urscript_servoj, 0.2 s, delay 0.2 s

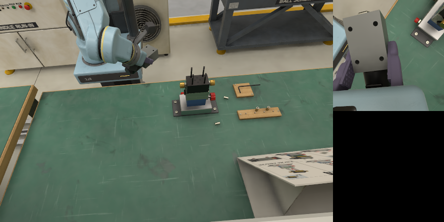R joints -32 21 -8 112 18 86 18, 371 279 216, -48 47 -74, 69 73 1, 46. Torso joints 473. Base. Camera 873 330 654, -56 -1 -83, 6 100 -5
servoj([-0.5516, 0.3668, -0.1413, 1.9495, 0.3211, 1.5068, 0.3227])
rq_move(93)
set_torso([0.473])
set_base([0.000, 0.000, 0.0000])

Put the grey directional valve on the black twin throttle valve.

servoj([-0.7325, 0.3161, -0.2063, 1.9485, 0.6577, 1.1901, 0.7940])
rq_move(128)
